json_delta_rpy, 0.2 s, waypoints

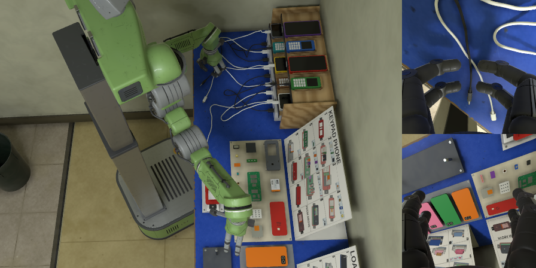R 99 -601 1006, 0 0 -100, 70 71 0, 126, tips 18 -74 147, 18 74 147, -18 74 147, -18 -74 147. L 390 134 819, 0 0 -100, 40 -92 0, 21, tips 18 19 131, 18 -19 131, -18 -19 131, -18 19 131. Base. Camera -124 -968 2527, 17 44 -88, 88 -47 -6

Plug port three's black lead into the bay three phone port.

{"right": {"position": {"x": -0.3, "y": 0.0, "z": 0.1}, "rotation": {"roll": -0.1, "pitch": 0.0, "yaw": 0.0}, "index": {"index_x": 0.0, "index_y": -0.1, "index_z": 0.0}, "middle": {"middle_x": 0.0, "middle_y": -0.1, "middle_z": 0.0}, "ring": {"ring_x": 0.0, "ring_y": 0.1, "ring_z": 0.0}}, "left": {"position": {"x": -19.1, "y": -10.6, "z": -6.1}, "rotation": {"roll": 0.0, "pitch": 0.0, "yaw": -0.7}, "grip": 0.12, "thumb": {"thumb_x": 0.0, "thumb_y": -1.8, "thumb_z": -1.5}, "index": {"index_x": 0.0, "index_y": 3.0, "index_z": -2.0}, "middle": {"middle_x": 0.0, "middle_y": 3.5, "middle_z": -1.9}, "ring": {"ring_x": 0.0, "ring_y": -2.5, "ring_z": -2.0}}, "base": {"forward": 0.1, "left": 0.0, "turn_left": 0.0}}
